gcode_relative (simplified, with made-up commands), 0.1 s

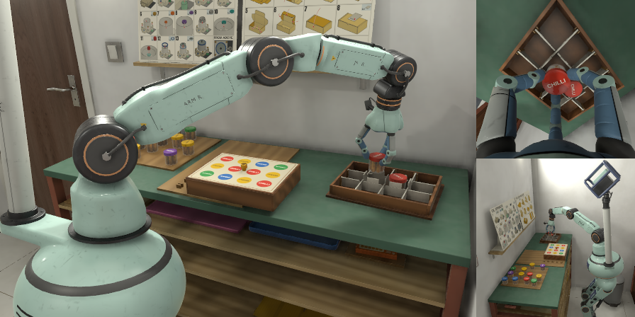R 522 -441 105, 13 11 -99, 18 -98 -9, 40, tips 0 -27 146, 25 14 146, -24 14 146. Base. Camera -570 -589 535, 82 44 -37, 45 -89 -5

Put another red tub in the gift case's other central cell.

G91 G1 X-1.2 Y-0.9 Z-7.7 A0.0 B0.0 C0.0 S25.1
